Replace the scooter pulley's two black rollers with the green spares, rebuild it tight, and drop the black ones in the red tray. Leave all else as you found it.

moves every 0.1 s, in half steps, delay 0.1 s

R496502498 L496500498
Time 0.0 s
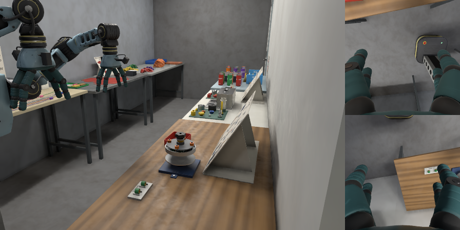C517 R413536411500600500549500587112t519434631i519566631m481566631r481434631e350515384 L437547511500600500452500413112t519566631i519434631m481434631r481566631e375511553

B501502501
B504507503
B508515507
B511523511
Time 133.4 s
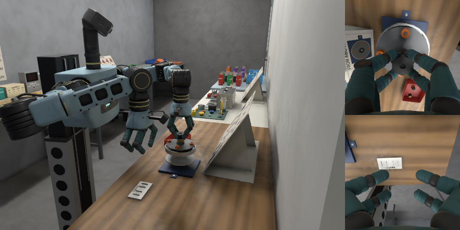C517 R476580421500600500465500406036t519474611i519526611m481526611r481474610e407545396 L508589479500600500405500533012t519513630i519485631m481487629r481515630e491538554

L497502503500652500500
L497502503500610500500
hold
L497502503500522500500
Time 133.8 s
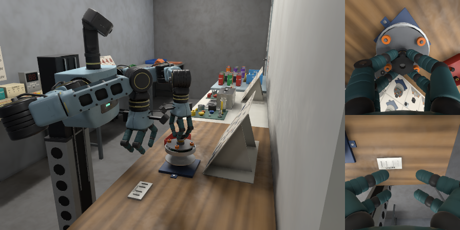C517 R476580421500600500465500406036t519474611i519526611m481526611r481474610e407545396 L508589479500600500455500589012t519513630i519485631m481486629r481515630e492539554

hold
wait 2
Lt500501500i500501500m500499501r500501500
L498502504500498500500t501500500i500501500m500500501r500501500
L498502504500496500500t500502500i500498500m500498500r500502500
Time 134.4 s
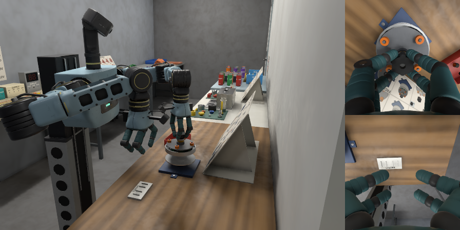C517 R476580421500600500465500406036t519474611i519526611m481526611r481474610e407545396 L508589479500600500460500592012t519513630i519485631m481486629r481515630e492540554

L498502504500488500500t499505500i500495500m500495500r500505500
L498502504500446500500t499513501i500489500m500487501r500512501
L497502501500400500500t499515501i500487500m500484501r500514501e497486501
L499500502500362500500t499515501i500486501m500482502r500515501
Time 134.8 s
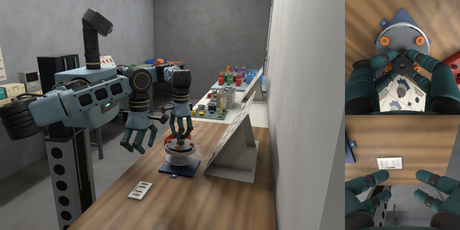C517 R476580421500600500465500406036t519474611i519526611m481526611r481474610e407545396 L508589480500600500453500588018t519517630i519483630m481485629r481517630e492540554

L501500498500346500500t499505500i500486500m500484501r500506500
L502502501500340500500t500499500i500494500m500496501r500500501
L498500504500340500500i500501500m500503500r500497500
L497500503500342500500i500504500m500506500
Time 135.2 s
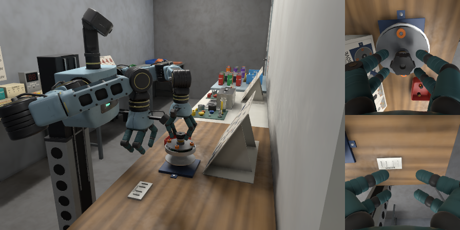C517 R476580421500600500465500406036t519474611i519526611m481526611r481474610e407545396 L508589479500600500404500527043t518529631i519469631m481468631r481529631e491537554

L497500501500342500500
L497502501500342500500
L499500502500340500500
L498500504500340500500
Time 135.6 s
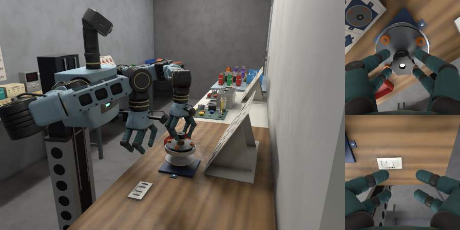C517 R476580421500600500465500406036t519474611i519526611m481526611r481474610e407545396 L508589479499600500419500442038t519527631i519472631m481473631r481527631e491536554

L498500504500340500500
L499502502500342500500
L499502502500342500500
L499500502502342501500
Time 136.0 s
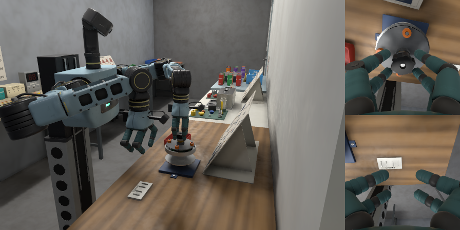C517 R476580421500600500465500406036t519474611i519526611m481526611r481474610e407545396 L508589480500600500495499400038t519527631i519473631m481473631r481527631e491535554

L497500503502342501500
L497500501502340501500
L497502501500340500500
L499502502500340500500
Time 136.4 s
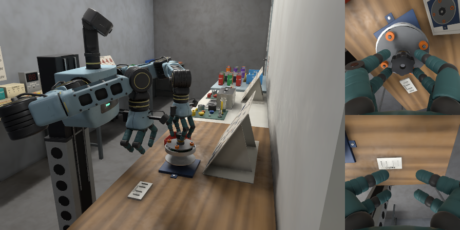C517 R476580421500600500465500406036t519474611i519526611m481526611r481474610e407545396 L508589480500600500575500434038t519527631i519473631m481473631r481527631e490533554

L499500502500342500500
L498500504502342501500
L499500502502342501500
L499500502500342500500e490476498
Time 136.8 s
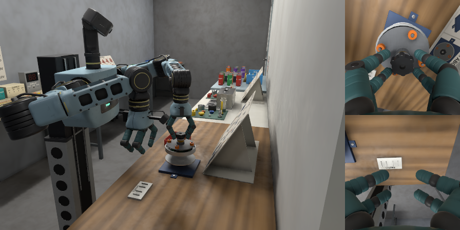C517 R476580421500600500465500406036t519474611i519526611m481526611r481474610e407545396 L508589480500600500598500517038t519527631i519473631m481473631r481527631e490531554

L499502502500340500500
L498500504500340500500
L497500503500350500500
L497500501500392500500
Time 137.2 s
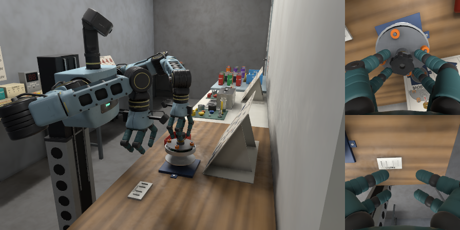C517 R476580421500600500465500406036t519474611i519526611m481526611r481474610e407545396 L508589480500600500548500588038t519527631i519473631m481473631r481527631e488527553

L499502502500440500500
hold
hold
hold
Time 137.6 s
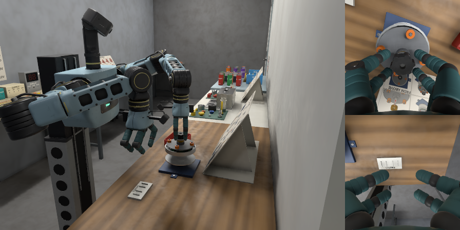C517 R476580421500600500465500406036t519474611i519526611m481526611r481474610e407545396 L508589479500600500502500600038t519527631i519473631m481473631r481527631e487525553

hold
Lt500489500i500511500m500511500r500488500
L497500501500502500500
L497500501500504500500t500490500i500511500m500510500r500493500
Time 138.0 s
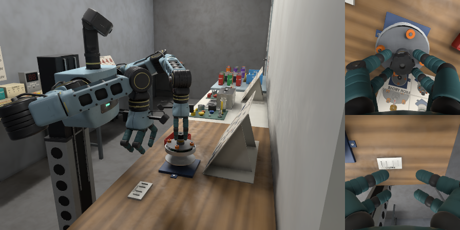C517 R476580421500600500465500406036t519474611i519526611m481526611r481474610e407545396 L508589480500600500502500600028t519521631i519477631m481478631r481522631e487525553

Lt500495498i500511497m500510497r500489496
L497502503500504500500t500484492i500529486m500526487r500470485
L497502503500512500500t500474484i500542472m500539473r500457470
L497500503500552500500t500474484i500543469m500539471r500456468
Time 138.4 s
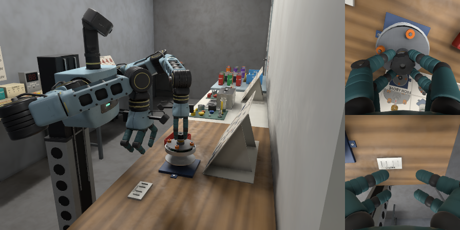C517 R476580421500600500465500406036t519474611i519526611m481526611r481474610e407545396 L508589479500600500504500600018t519515629i519481631m481485630r481518631e487525553

L497498503500598500500i500543469
L497496503500632500500t498478488i500533476m500534475r500465475
L498496504500648500500t498480490i500532478m500533477r500466477
L498496504500654500500i500531479m500532478r500467477
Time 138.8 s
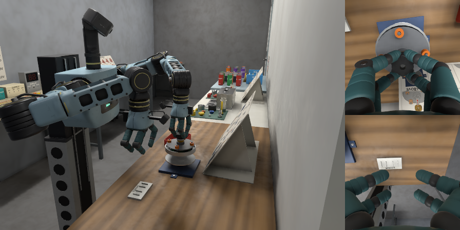C517 R476580421500600500465500406036t519474611i519526611m481526611r481474610e407545396 L508590479500600500553500585003t520509627i519490628m481491628r481510628e488527553

L498498504500656500500t498482490i500530480m500530479r500468478
L498498504500656500500t498484492i500528483m500528482r500471482
L498498504500656500500t498487494i500524486m500524486r500475486
L498498504500656500500t498489495i500522488m500522488r500478488
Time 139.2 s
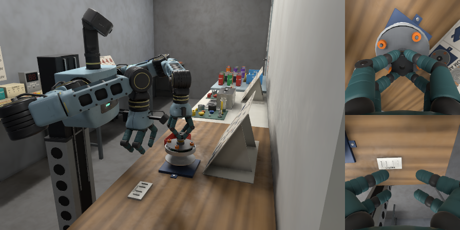C517 R476580421500600500465500406036t519474611i519526611m481526611r481474610e407545396 L508589479500600500599500513003t520509628i519489628m481491628r481510629e489530554

L498498504500656500500t498490496i500519490m500519490r500480490
L498500504498656499500t498492497i500517492m500517491r500482491
L498500504500654500500t498493497i501515492m501515492r501484492
L498500504500654500500t498494498i501514494m501513494r501486494
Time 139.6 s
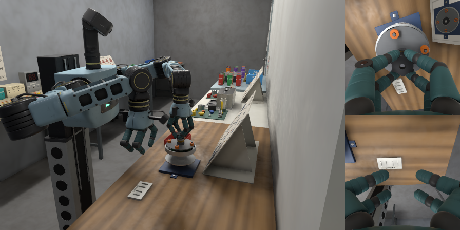C517 R476580421500600500465500406036t519474611i519526611m481526611r481474610e407545396 L508589479500600500574500432004t520510628i519489629m481491629r481510629e490533554

L499500502500654500500t498495498i501512494m501512494r501487494
L499500502500656500500t498496498i501511495m501511495r501488495
L499500502499656502500t498496499i501510496m501510496r501490496
L499500502498656499500t498495499i501511496m501511496r501489496
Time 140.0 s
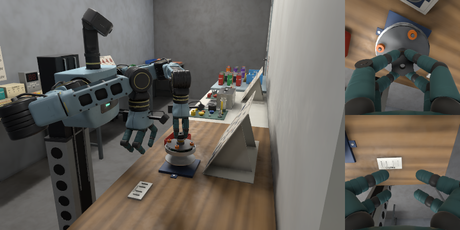C517 R476580421500600500465500406036t519474611i519526611m481526611r481474610e407545396 L508589480500600500495500400005t520510628i519489629m481490629r481511629e491535554

L499500502499652502500i501510496m501511496r501489496
L499500502498638499500i501510497m501510496r501490497
L499500502500620500500t498498500i501506498m501506498r501493498
L499500502500604500500t498500500i501503499m501502499r501497499
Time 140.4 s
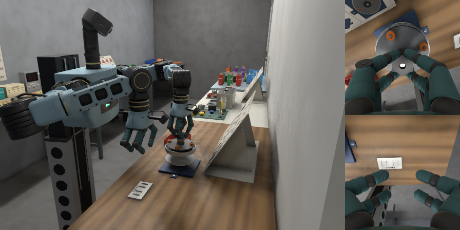C517 R476580421500600500465500406036t519474611i519526611m481526611r481474610e407545396 L508589480500600500423500436005t520510629i519489630m481490630r481511630e491537554

L499502502500598500500t498501500i501502499m501502499r501498499
L499502502500596500500i501501500m501500500r501499500
L497502501500596500500t499501501i500501500m500499500
L497502501500596500500t499502501i500499500m500498500r500499500
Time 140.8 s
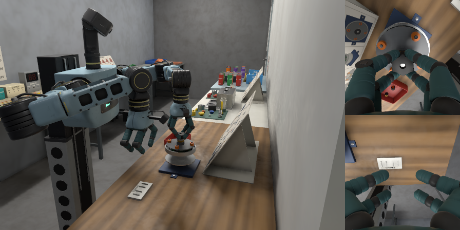C517 R476580421500600500465500406036t519474611i519526611m481526611r481474610e407545396 L508589480500600500401500486007t520511629i519488630m481490630r481512630e491538554

L497502501500598500500r500499500
L497502501500598500500m500497501
L497502501500598500500t498503501r500499500
L497500501500598500500i500500501r500499500
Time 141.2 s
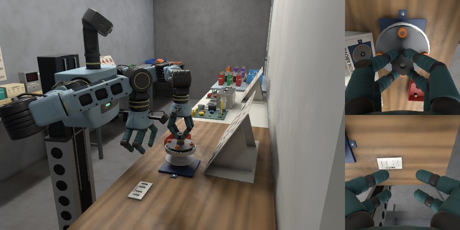C517 R476580421500600500465500406036t519474611i519526611m481526611r481474610e407545396 L508589480500600500405500532008t521510630i519486630m481490629r481513631e491539554

L497500501500596500500r500499500
L497500501500580500500m500496501
L497500501500560500500
L497500501498546499500r500499499
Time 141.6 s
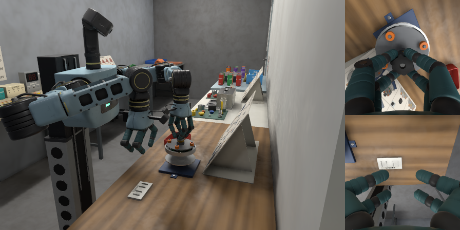C517 R476580421500600500465500406036t519474611i519526611m481526611r481474610e407545396 L508589480500600500436500577009t521510629i519485631m481490630r481514631e491539554

L497500501498538499500
L497500501498538499500t497504501i500501499
L497500501500536500500
hold
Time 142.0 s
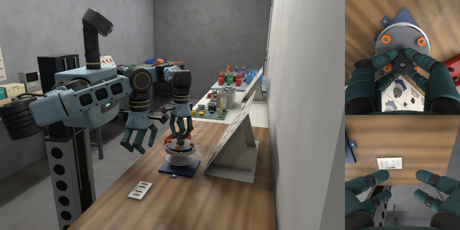C517 R476580421500600500465500406036t519474611i519526611m481526611r481474610e407545396 L508589480500600500452500588009t522510629i519484631m481491630r481515631e492539554

L495500502500518500500
hold
L496500500
hold
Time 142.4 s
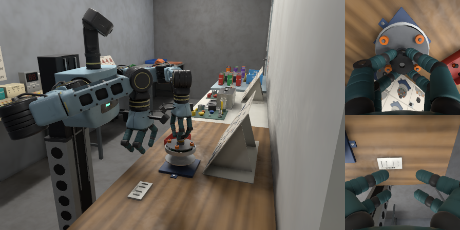C517 R476580421500600500465500406036t519474611i519526611m481526611r481474610e407545396 L509589480499600500459500591012t522512630i519483631m481491630r481514631e492540554

hold
L497500501500500500500
hold
hold
hold
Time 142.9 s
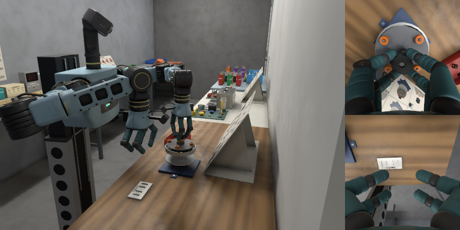C517 R476580421500600500465500406036t519474611i519526611m481526611r481474610e407545396 L509589480498600500458499591013t521512630i519483631m481490630r481514631e492540554

Lt499503501i500501500m500495501r500501500
Lt499512502i500492501m500485502r500510501
Lt499524501i500480500m500473502r500522501
Lt499528500i500475499m500468501r500527500
Lt498519499i500477498m500468500
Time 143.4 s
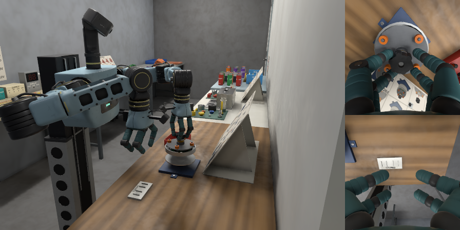C517 R476580421500600500465500406036t519474611i519526611m481526611r481474610e407545396 L508589480498600500458500591041t520529632i519472632m481477631r481527632e492540555

Li500488499m500484499
Li500496500m500494500
hold
Lm500501500
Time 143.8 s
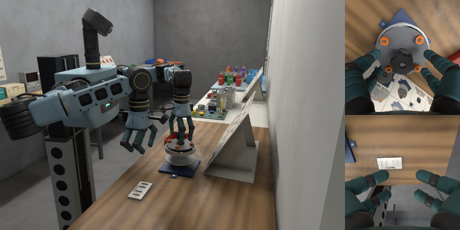C517 R476580421500600500465500406036t519474611i519526611m481526611r481474610e407545396 L508589480499600500459500591070t519543631i519456631m481456631r481543631e492540554

hold
L497496501
L497482501501504498500
L496460505501502498500
L494432515501496498500
L487414534498480499500
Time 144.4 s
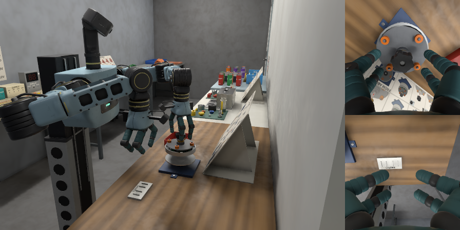C517 R476580421500600500465500406036t519474611i519526611m481526611r481474610e407545396 L508587480499600500460500592070t518543631i519457631m481457631r481543631e491538554

L479414567500458500500
L471428601500438500500
L464450626502424501500
L461468638502416501500
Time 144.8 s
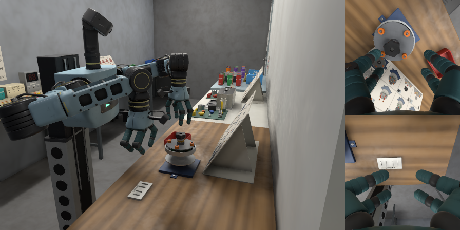C517 R476580421500600500465500406036t519474611i519526611m481526611r481474610e407545396 L506573488500600499444501583070t518543631i519457631m481457631r481543631e493532563

L460486640501414503500
L462496630501420503500
L467508608501434503500
L476512579503452503500
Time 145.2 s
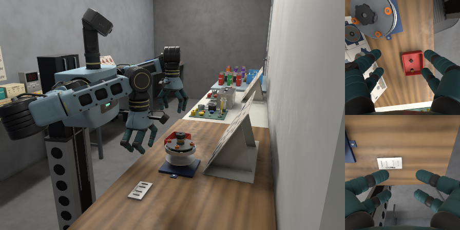C517 R476580421500600500465500406036t519474611i519526611m481526611r481474610e407545396 L500569510501600499413501549070t518543631i519457631m481457631r481543631e495530585

L485512544503472503500
L493508521
hold
hold
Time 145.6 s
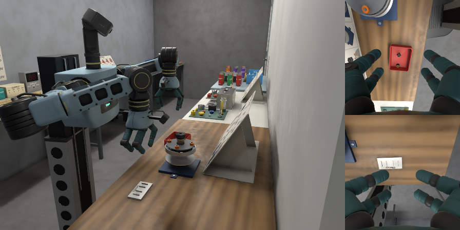C517 R476580421500600500465500406036t519474611i519526611m481526611r481474610e407545396 L497570519500600500405500530070t518543631i519457631m481457631r481543631e494531594

hold
hold
hold
hold
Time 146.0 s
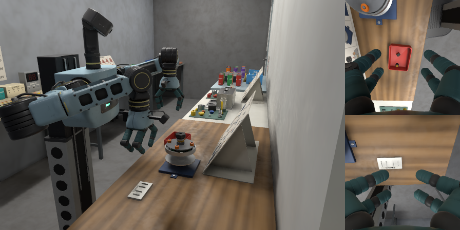C517 R476580421500600500465500406036t519474611i519526611m481526611r481474610e407545396 L497571520500600500404500529070t518543631i519457631m481457631r481543631e494531594

hold
hold
hold
hold
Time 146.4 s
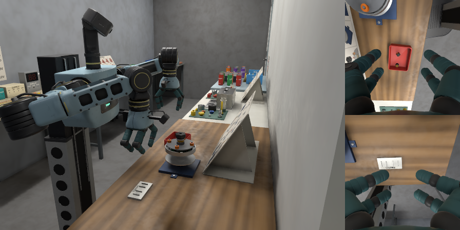C517 R476580421500600500465500406036t519474611i519526611m481526611r481474610e407545396 L497571520500600500404500529070t518543631i519457631m481457631r481543631e494531594

done
